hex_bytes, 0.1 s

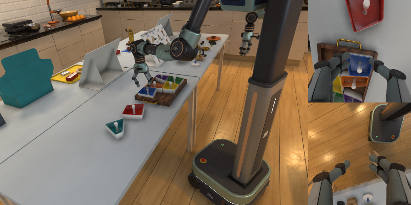R 602 513 1412, 0 100 0, -72 0 -70, 44, tips 0 -31 145, 12 30 147, -12 30 146. L -107 566 1114, 1 100 -2, -94 2 34, 44, tips 0 31 146, 12 -30 147, -12 -31 146. Base. Camera 686, -4 53 85, 100 7 0

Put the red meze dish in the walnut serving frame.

7FF8047FE800800800A5080080080080080080080080080095E8218037EE7FC7E4A62800800800800800800800800800800800800
